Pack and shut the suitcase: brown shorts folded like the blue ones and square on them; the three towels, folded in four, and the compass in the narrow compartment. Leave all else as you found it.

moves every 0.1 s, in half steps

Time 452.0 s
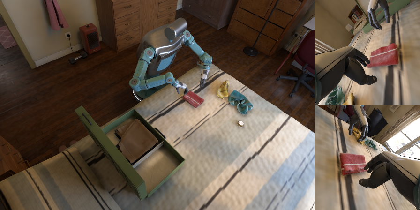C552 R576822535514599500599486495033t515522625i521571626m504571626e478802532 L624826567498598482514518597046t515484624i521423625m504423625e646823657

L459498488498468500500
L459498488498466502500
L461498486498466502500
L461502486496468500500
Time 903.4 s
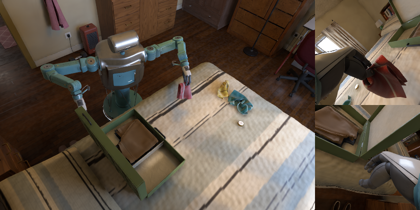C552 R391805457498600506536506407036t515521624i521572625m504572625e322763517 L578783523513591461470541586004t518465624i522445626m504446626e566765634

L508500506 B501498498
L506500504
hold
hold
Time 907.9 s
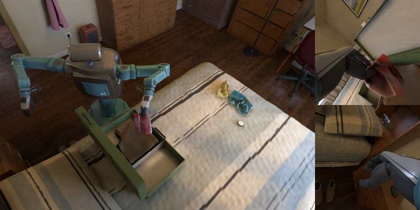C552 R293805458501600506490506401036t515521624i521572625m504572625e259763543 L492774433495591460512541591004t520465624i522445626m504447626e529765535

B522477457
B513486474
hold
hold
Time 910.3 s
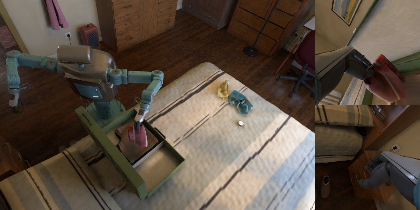C552 R277805462501600506482506402036t515521624i521572625m504572625e250763549 L489776411495591459528540587004t520465624i522445626m504447626e519764516

L547504472498506494500
L547504472498506494500
L547506472498506494500
L547506472498506494500
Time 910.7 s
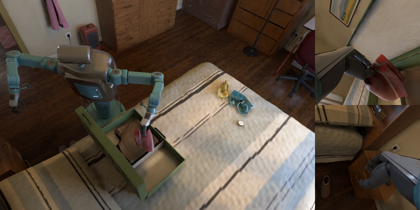C552 R277805462501600506482506402036t515521624i521572625m504572625e250763549 L500777405497591459535540585003t520465624i522445626m504447626e518764512

L547506474496506492500
L549506474496506492500
L549506472498506494500
L547506472498506494500
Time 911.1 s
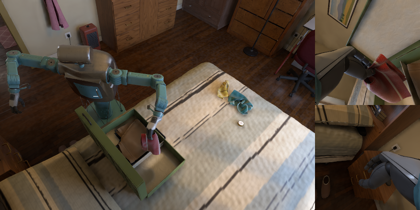C552 R277805462501600506482506402036t515521624i521572625m504572625e250763549 L509778400499590457540539583003t521465624i522445626m504447626e518764506

L545504472498506494500
L547504474498506494500
L547506474498504494500
L539506478498504494500
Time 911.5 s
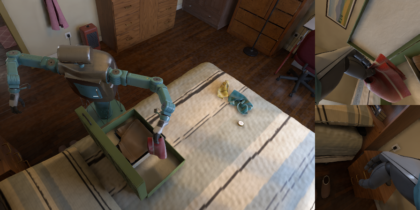C552 R277805462501600506482506402036t515521624i521572625m504572625e250763549 L520780393501590456546538580003t521465624i522445626m504447626e516764498

L529504483
L516500491500502498500
hold
hold
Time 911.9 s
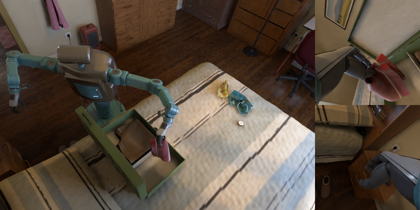C552 R277805462501600506482506402036t515521624i521572625m504572625e250763549 L524780391501590456548538579003t521465624i522445626m504447626e515764494

hold
hold
hold
L502500500
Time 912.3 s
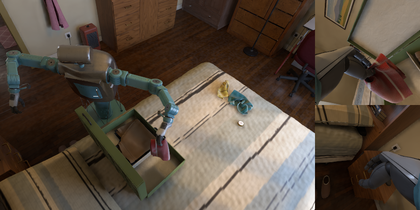C552 R277805462501600506482506402036t515521624i521572625m504572625e250763549 L524780391502590456548538579003t521465624i522445626m504447626e515764494

hold
hold
hold
hold
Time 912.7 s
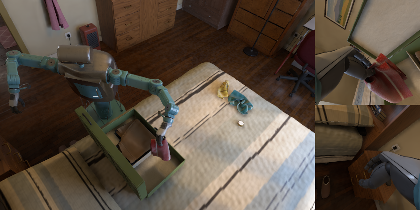C552 R277805462501600506482506402036t515521624i521572625m504572625e250763549 L525780391502590456548538579003t521465624i522445626m504447626e515764494

hold
hold
hold
hold
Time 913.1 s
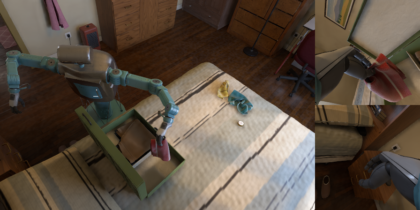C552 R277805462501600506482506402036t515521624i521572625m504572625e250763549 L525780391502590456548538579003t521465624i522445626m504447626e515764494

L500500502
hold
hold
hold
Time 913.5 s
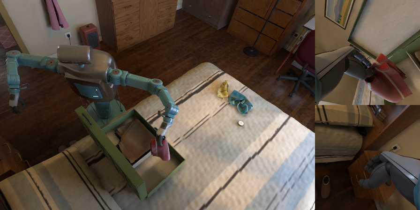C552 R277805462501600506482506402036t515521624i521572625m504572625e250763549 L525780391502590456548538579003t521465624i522445626m504447626e515764494

hold
hold
hold
hold
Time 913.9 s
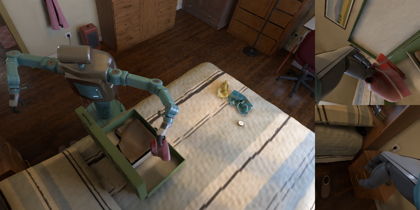C552 R277805462501600506482506402036t515521624i521572625m504572625e250763549 L525780391502590456548538579003t521465624i522445626m504447626e515764494

hold
hold
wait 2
L498500498
L492498494500502500500
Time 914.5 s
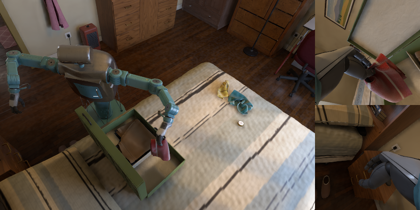C552 R277805462501600506482506402036t515521624i521572625m504572625e250763549 L525780391502590456548538579003t521465624i522445626m504447626e515764494

L485494487500504500500
L477492479500506500500
L471490473500508500500
L467490470500510500500
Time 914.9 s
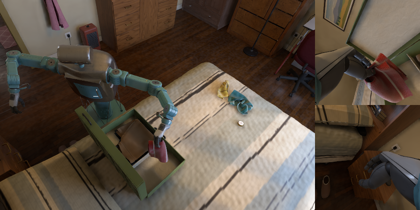C552 R277805462501600506482506402036t515521624i521572625m504572625e250763549 L520779387500590457551537578003t521465624i522445626m504447626e514764489

L467490470500508500500
L467490470500508500500
L467488470500508500500
L467488470500508500500e484486467
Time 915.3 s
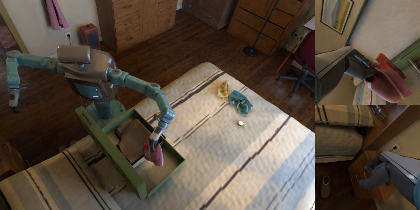C552 R277805462501600506482506402036t515521624i521572625m504572625e250763549 L513777380497590457555537574003t521465624i522445626m504447626e510763482

L467490472500508500500
L469488472500510500500
L469490470500510500500
L467490470500508500500
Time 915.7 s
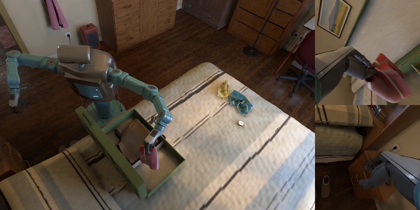C552 R277805462501600506482506402036t515521624i521572625m504572625e250763549 L506774374494590458560537571003t521465624i522445626m504448626e506760474

L467490470500508500500
L467490470500508500500
L469490470500508500500
L475492477500506500500
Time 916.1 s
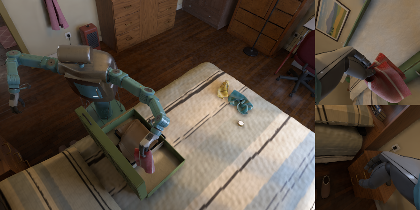C552 R277805462501600506482506402036t515521624i521572625m504572625e250763549 L499772368491590458564537567003t521464624i522445626m504448625e499758466

L481492483498504500500
L490496492
L496498496500502500500
hold
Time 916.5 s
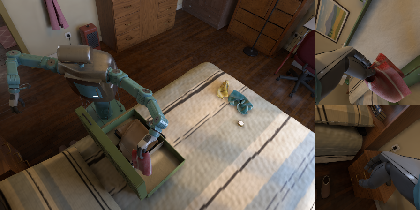C552 R277805462501600506482506402036t515521624i521572625m504572625e250763549 L497771366490590458565538566003t522464624i522445626m504448625e496757463

hold
hold
hold
hold
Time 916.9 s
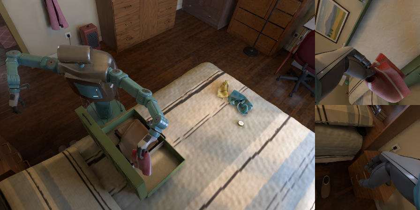C552 R277805462501600506482506402036t515521624i521572625m504572625e250763549 L497771366490590458566537565003t522464624i522445626m504448625e496757463

R500502500 L500504500
R500514498e500508498 L500514498e502522496
R500530498502500500500e500516498 L498532498502500500500e502550490
R500546498e500520498 L498550496e505570488
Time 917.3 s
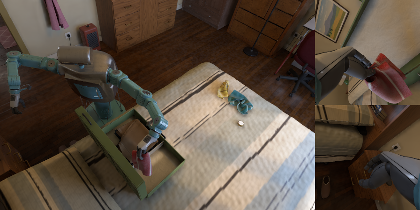C552 R277808462501600507482507402036t515521624i521572625m504572625e250765549 L496775365490591459566537566003t522464624i522445626m504448625e496762462

R500546498e502514502 L500548496e506566492
R500540500e502514502 L502540500e508560492
R498538500e504514502 L500538500e508558492
R500538500e504512502 L498538500e506558492
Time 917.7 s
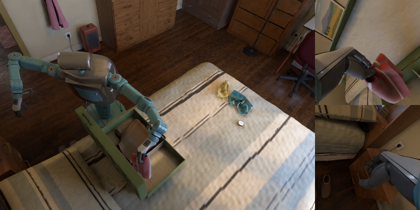C552 R277817462501600507482507402036t515521624i521572625m504572625e250768549 L496785365490591459566537566003t522464624i522445626m504448625e498776460

R500534500e506508502 L500532500e506550492
R500536500e508506502 L500536502e506554492
R500538500e508506502 L500538500e504558492
R500536502e510502502 L500536500e504556490
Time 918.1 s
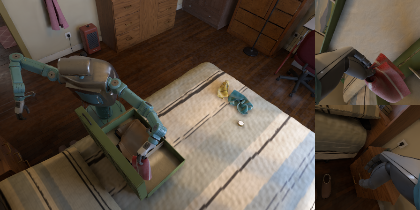C552 R277826462501600507482507402036t515521624i521572625m504572625e251770549 L496793365490591459566537566003t522464624i522445626m504448625e499788459

R500534502e514496505 L500532504e502556490
R500528502e518492505 L500524504e501556488
R500514502498500500500e520486507 L502512504e497542486
R502502502e514486507 L500500504498502500500e496520490
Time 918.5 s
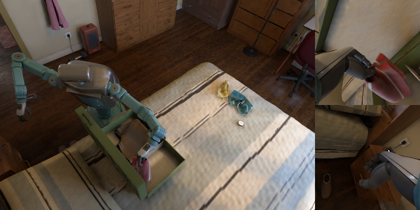C552 R277831462501600507482507402036t515521624i521572625m504572625e255768550 L497798365490591459566537566003t522464624i522445626m504448625e499799456

hold
L500500500500500500500
hold
hold
